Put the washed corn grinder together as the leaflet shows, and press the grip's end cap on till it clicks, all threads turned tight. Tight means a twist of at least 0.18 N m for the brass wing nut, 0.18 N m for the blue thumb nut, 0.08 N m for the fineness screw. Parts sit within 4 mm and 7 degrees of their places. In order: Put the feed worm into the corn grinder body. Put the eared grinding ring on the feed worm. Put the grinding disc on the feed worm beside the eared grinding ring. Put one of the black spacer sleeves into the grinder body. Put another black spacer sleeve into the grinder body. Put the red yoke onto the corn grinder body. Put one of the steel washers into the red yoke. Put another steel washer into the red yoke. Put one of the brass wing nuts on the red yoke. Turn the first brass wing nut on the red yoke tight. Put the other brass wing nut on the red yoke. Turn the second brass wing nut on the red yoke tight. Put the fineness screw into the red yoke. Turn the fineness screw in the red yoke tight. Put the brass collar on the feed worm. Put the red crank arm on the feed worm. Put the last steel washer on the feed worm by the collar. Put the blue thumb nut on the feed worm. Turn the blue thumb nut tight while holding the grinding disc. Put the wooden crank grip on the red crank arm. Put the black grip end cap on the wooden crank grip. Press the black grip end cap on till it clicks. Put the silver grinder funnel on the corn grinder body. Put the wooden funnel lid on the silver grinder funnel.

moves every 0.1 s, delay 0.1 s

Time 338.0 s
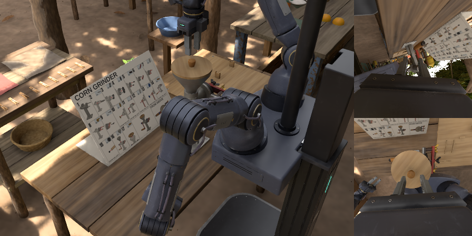C540 R512662527500600500562500579038e569612580 L490737446511539591414457529028e504640410

R522493551
R524498552e541496524
R524501549e540497519
R520503539e534497512
R516503527e525498506
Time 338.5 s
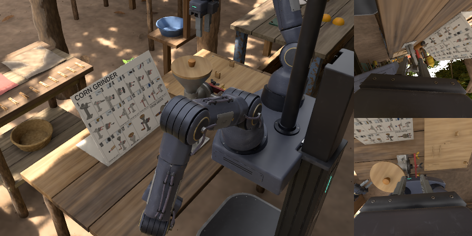C540 R522659552500600499562500579038e590610592 L490737446511539591414457529028e504640410

R509501514
R504500505
hold
hold
hold
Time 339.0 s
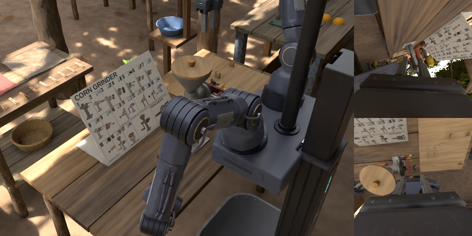C540 R526660559500600500562500579038e596609593 L490737446511539591414457529028e504640409

hold
hold
hold
hold
hold
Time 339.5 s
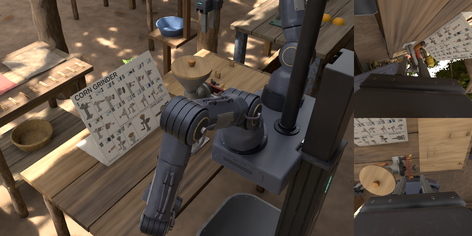C540 R526660559500600500562500579038e596609593 L490737446511539591414457529028e504640410

hold
hold
